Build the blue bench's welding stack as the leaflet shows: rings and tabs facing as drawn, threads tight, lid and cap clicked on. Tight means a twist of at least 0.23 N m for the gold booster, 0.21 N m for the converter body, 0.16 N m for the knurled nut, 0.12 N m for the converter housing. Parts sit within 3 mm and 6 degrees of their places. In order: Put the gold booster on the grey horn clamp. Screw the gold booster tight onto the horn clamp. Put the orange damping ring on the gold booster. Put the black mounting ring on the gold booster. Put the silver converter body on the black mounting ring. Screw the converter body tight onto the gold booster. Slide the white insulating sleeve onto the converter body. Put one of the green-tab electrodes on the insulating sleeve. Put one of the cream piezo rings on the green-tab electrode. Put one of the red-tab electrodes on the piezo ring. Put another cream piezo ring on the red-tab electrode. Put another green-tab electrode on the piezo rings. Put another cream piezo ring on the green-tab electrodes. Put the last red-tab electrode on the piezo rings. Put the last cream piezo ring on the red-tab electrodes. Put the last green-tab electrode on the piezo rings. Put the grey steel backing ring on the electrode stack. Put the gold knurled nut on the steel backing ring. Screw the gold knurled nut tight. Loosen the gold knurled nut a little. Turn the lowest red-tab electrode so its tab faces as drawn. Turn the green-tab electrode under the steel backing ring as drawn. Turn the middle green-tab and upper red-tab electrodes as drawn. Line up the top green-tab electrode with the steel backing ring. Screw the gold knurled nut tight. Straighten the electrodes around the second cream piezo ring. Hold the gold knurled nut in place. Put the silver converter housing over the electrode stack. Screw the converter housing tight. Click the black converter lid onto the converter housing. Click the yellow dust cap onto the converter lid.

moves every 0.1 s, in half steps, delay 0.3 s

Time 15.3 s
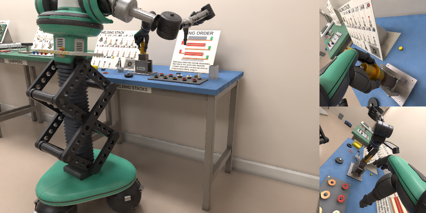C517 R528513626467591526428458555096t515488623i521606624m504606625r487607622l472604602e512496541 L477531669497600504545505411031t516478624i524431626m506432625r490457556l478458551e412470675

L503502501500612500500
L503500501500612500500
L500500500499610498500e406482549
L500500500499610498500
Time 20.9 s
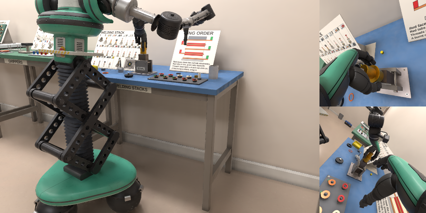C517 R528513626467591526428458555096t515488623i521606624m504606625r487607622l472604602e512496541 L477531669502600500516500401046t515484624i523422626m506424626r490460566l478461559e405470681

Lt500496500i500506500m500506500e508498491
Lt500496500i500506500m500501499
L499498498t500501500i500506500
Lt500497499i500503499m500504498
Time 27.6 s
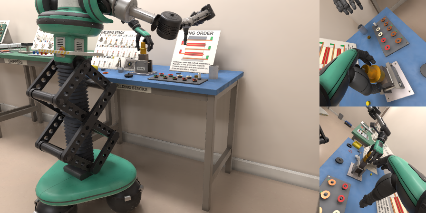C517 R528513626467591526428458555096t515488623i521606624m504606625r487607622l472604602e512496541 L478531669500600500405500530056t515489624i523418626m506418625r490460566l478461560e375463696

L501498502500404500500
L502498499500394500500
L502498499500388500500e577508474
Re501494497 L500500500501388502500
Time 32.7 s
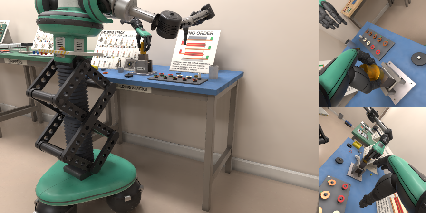C517 R527513626467591526428458555096t515488623i521606624m504606625r487607622l472604602e512496541 L477531669501600501437500578032t517478624i524432625m506431625r490457556l478458551e381476694

L503496498499564503500t499497500i500502500m500501500
L502496496499524503500t500501500i500499500m500499500
Lt500501500i500499500m500499500
Lt499501500i499499500m500498500
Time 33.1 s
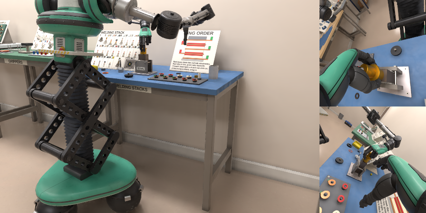C517 R528513626467591526428458555096t515488623i521606624m504606625r487607622l472604602e512496541 L476531669502600500508499600032t517478624i524431625m506430625r490457556l478458551e400477685

Lt499502500i500498500m500497500
Lt498506500i500492500m500493500r500501502l500501501
Lt497510500i500489500m500491500r500501504l501501503
Lr500502507l501502506
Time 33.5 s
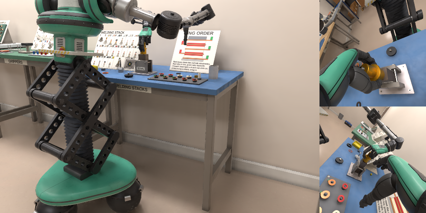C517 R528513626467591526428458555096t515488623i521606624m504606625r487607622l472604602e513496541 L477531669501600500518500598037t518481624i524429626m506428625r490457556l478458551e404477682

Lt499503500m500496500r500501506
L500500500
Lr500500502l500500502
Lr500500502
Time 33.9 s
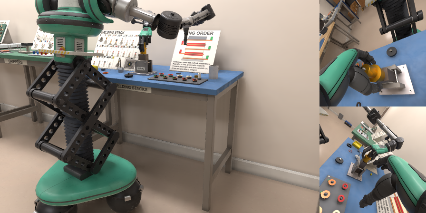C517 R528513626467591526428458555096t515488623i521606624m504606625r487607622l472604602e512496541 L477531668501600500518500598055t516490624i524419626m506419625r490459560l478460554e404477682

Ll500500502
L498500501500490500500r500500502
L500500500500452500500e456500532
L500500500500414500500
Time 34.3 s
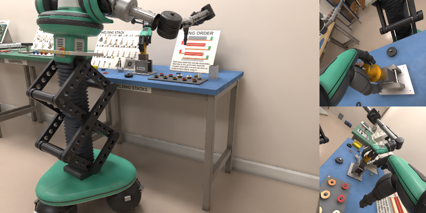C517 R528513626467591526428458555096t515488623i521606624m504606625r487607622l472604602e512496541 L477531668500600500518500598057t516489624i524418626m506418625r490459565l478461558e404477682

L499498503500394500500e401494557
L498498501499390498500
L500496500499392498500e411472537
L501498497499396498500
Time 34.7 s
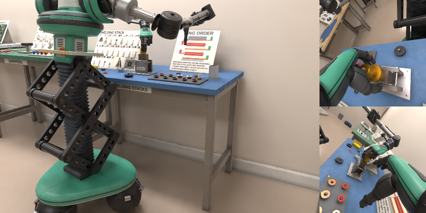C517 R528513626467591526428458555096t515488623i521606624m504606625r487607622l472604602e512496541 L477531669500600501469499595057t516489624i524418626m506418625r490460566l478461559e391476690

L501496497499408498500e451436514
L501498497498418497500
L502496499499426498500
L501500497499428498500
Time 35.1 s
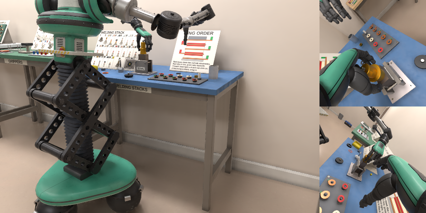C517 R528513626467591526428458555096t515488623i521606624m504606625r487607622l472604602e512496541 L477531669500600501418499557057t516489624i524418626m506418625r490460566l478461559e379472695

L501500497500428500500e500496500
L501500497500424500500e508538502
L501498502500410500500
L501498502500398500500
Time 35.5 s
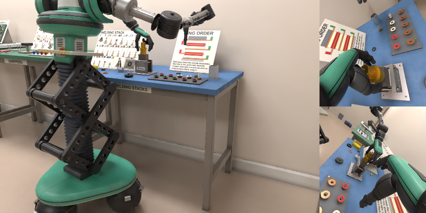C517 R528513626467591526428458555096t515488623i521606624m504606625r487607622l472604602e512495541 L478531668501600500400501501057t516489624i524418626m506418625r490460566l478461559e376460696

L503496501500390500500
L501500497501390502500
L500498500501390502500e587510459
L497500499501388502500t499497500i500502500m500502500
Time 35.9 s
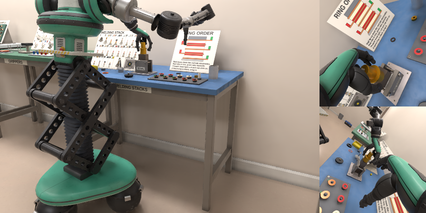C517 R528513626467591526428458555096t515488623i521606624m504606625r487607622l472604602e513496541 L478531669501600499416500446057t516489624i524418626m506418625r490460566l478461559e380465695

L497498499501388502500t499494500i500505500m500505500
L496504498499388503500e579522445
L497502499499390503500t500495500i500505500m500504500
L497500499499396503500t500496500i500506500m500504500e559520446
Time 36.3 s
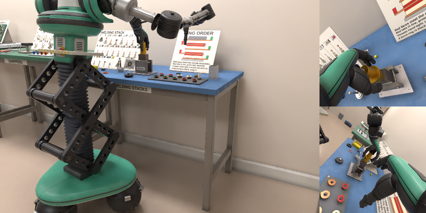C517 R528513626467591526428458555096t515488623i521606624m504606625r487607622l472604602e512495541 L478531669503600500489500401052t515487624i524420626m506420625r490460566l478461559e400470685

L496498498499432503500t500496500i500506500m500504500
Lt500496500i500506500m500504500
L496500498499496503500t500496500i500506500m500504500
Lt500501500i500501499m500504500
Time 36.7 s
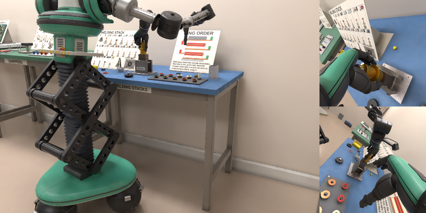C517 R528513626467591526428458555096t515488623i521606624m504606625r487607622l472604602e512495541 L477531669502600500553499415040t515481624i524427626m506426625r490460566l478461559e411473675

Lm500504500
Lt500494499i499505499m500501500r500500499
Lt501487498i499508499m500504499r500500497l501500498
Lt501486498i499509499m500505498
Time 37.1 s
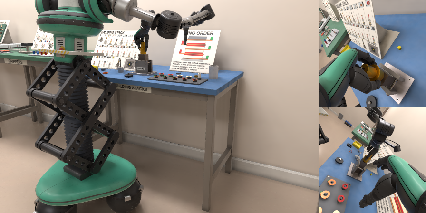C517 R528513626467591526428458555096t515488623i521606624m504606625r487607622l472604602e512495541 L477531669501600500555500416037t515481624i524429625m506429625r490460566l478461559e412473675

Lm500506498r500500497l501499497
Lt501490498m500505498r500500497
Ll500500498
Lr500500497l500500498
hold
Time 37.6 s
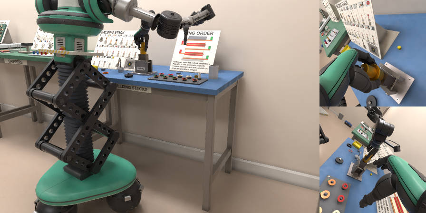C517 R528513626467591526428458555096t515488623i521606624m504606625r487607622l472604602e512495541 L477531669501600500555500416033t515478624i524430626m506429625r490460563l479460557e412473675

Lr500500497l500499498
hold
Lt501487498i498509498m500506499r499499498l500499498
Lt501486497i498510497m500507498l500499498
Lt501485497r500499499
Lr500499499
Li499510498
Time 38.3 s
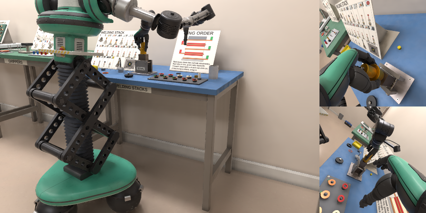C517 R528513626467591526428458555096t515488623i521606624m504606625r487607622l472604602e512495541 L477531669501600500555500416033t515478624i524431625m506429625r490459557l478459552e412473675

hold
Lr500499499
L499498498499508498500t501489498i498508498m500505499
L502498499499544498500t501488497i498509498e482468522
L502498499500582500500t501486497i498510498m500506498e462450538
L500498500500604500500t501485497i499511498m500507498
L500498500500610500500
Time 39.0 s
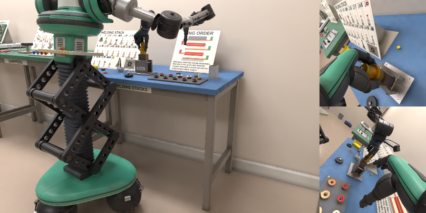C517 R528513626467591526428458555096t515488623i521606624m504606625r487607622l472604602e512496541 L477531669501600500544499410033t515478624i524430625m506429625r490457556l478458551e410471677

L502498499499610498500
L503498501499610498500
L503498501499610498500e415490544
L502498499500610500500
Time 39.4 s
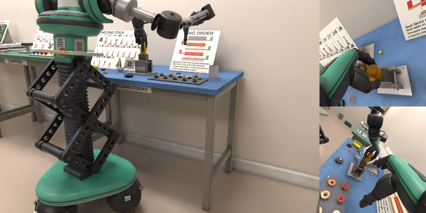C517 R528513626467591526428458555096t515488623i521606624m504606625r487607622l472604602e512496541 L477531668501600500470500404032t515478624i524432625m506430625r490457556l478458551e398464687

L502498499500610500500e424492528
L503498501497608499500
L503498501497596499500
L503498501497584499500
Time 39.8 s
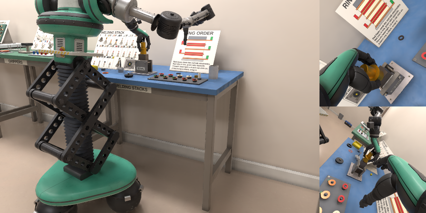C517 R527513626467591526428458555096t515488623i521606624m504606625r487607622l472604602e513496541 L477531668500600501417501445032t515479624i524432625m506431625r490457556l478458551e385463693

L503498501499578498500i499507498m500504499
L503498501497576499500
L503498501498576501500e509554499
L503498501498580501500e522572494
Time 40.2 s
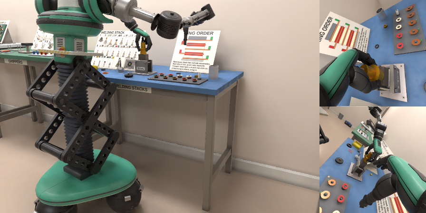C517 R528513626467591526428458555096t515488623i521606624m504606625r487607622l472604602e512496541 L477531669501600501401501515032t516480624i524433625m506431625r490457556l478458551e374464696

L503498501498590501500
L503500501498600501500t498483496i499508498m500503499
L502498499499608503500
L502498499499610503500e600508454
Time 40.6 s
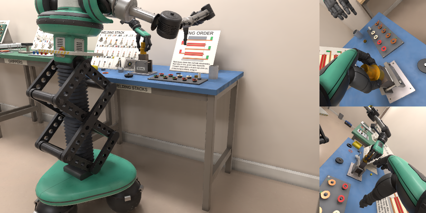C517 R527513626467591526428458555096t515488623i521606624m504606625r487607622l472604602e512496541 L477531669501600501425500567032t517479624i524432625m506431625r490457556l478458551e378475695

L502498496499610503500
L502498496499598503500t498490498i499506498m500503499e600484441
L502498496499560503500t499498500i500502500m500501500
Lt500501500i500499500m500499500
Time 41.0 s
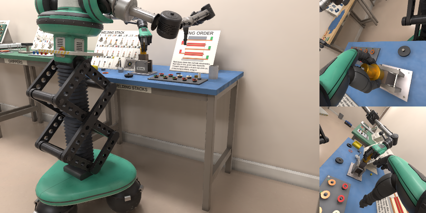C517 R528513626467591526428458555096t515488623i521606624m504606625r487607622l472604602e512496541 L477531669502600500483500598032t517478624i525431625m506430625r490457556l478458551e391479690

Lt500502500i500499500m500498500
L498498497t500502500i499499500m500498500
Lt500502500i500498500m500497500
L499498498t499506500i500491500m500493500r500501502l500501501
